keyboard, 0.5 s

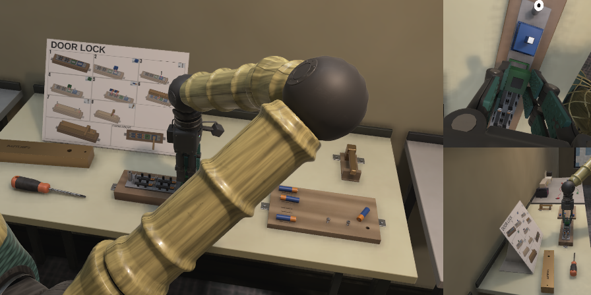R -46 812 936, 1 100 0, -16 0 -99, 31. Base. Camera 910, 3 62 79, 100 -5 0

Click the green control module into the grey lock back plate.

> a1 f17 w1 x31
